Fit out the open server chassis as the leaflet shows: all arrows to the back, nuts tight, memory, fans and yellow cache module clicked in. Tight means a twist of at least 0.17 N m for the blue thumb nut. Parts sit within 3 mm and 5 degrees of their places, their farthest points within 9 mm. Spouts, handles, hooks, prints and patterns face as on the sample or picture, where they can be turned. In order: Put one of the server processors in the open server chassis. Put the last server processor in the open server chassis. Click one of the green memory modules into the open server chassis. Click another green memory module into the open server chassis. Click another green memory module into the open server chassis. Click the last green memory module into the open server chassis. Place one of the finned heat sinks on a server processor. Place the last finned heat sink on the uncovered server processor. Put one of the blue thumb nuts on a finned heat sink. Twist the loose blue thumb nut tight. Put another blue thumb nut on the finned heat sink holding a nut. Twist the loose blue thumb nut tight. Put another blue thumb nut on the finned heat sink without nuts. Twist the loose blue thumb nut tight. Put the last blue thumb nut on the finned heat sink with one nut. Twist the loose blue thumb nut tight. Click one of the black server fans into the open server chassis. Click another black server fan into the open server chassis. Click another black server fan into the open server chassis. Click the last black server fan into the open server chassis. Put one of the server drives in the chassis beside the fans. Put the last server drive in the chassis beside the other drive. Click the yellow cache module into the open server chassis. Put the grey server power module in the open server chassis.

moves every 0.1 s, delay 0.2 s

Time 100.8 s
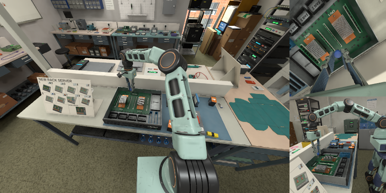C547 R471634402499600500412499547023e529545336 E499547

R473519506
R483519504500498501500
R492515502
R498508501
R500502500
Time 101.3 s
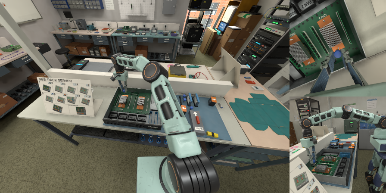C547 R457643405499600499405499533023e514559340 E499547

hold
hold
hold
R500503501
R500507501
R500510501e501508503
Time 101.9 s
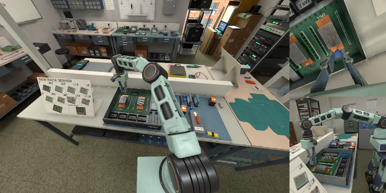C547 R456644406499600500406499533023e514560340 E499547

R500511500
R500509500
R500506500
R500504500
hold
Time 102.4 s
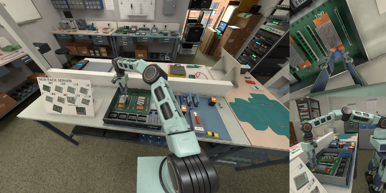C547 R456649406499600500406499533023e514563341 E499547

R500501500
hold
R500501500500503499500
R500501500500515499500
R500501500500530499500
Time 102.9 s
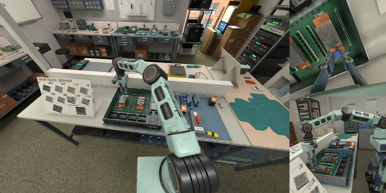C547 R456649406498600500406499533023e514563341 E499547

R500501500500543499500
R500501500500550499500
R500501500500552499500
R500501500500553499500
R500501500500553499500e495499498
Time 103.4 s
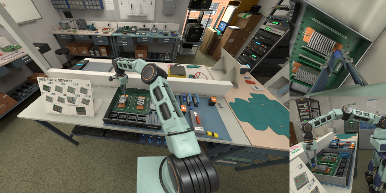C547 R456649406499600500449499586023e512561340 E499547

R500501500500553500500
R500501500500553500500
R500501500500553500500
R500501500500552500500
R500501500500554500500
